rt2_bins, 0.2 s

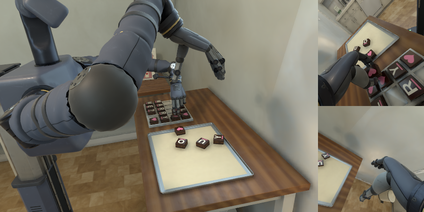R 489 -141 408, 0 0 -100, 100 0 0, 96, tips 15 -12 123, 21 106 124, 4 106 125, -13 107 122, -28 104 102. L 469 357 76, 1 0 -100, 3 100 0, 37, tips 15 -20 124, 24 -72 125, 6 -72 125, -10 -41 61, -21 -40 55. Camera 374 -742 601, 1 91 -41, 99 -5 -10

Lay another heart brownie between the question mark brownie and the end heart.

0 128 128 128 128 128 128 0 128 128 128 128 128 128 128 128 128 128 128 128 128 128 128 104 141 128 129 128 59 195 128 128 128 128 128 128 128 128 128 128 128 128 128 128 128
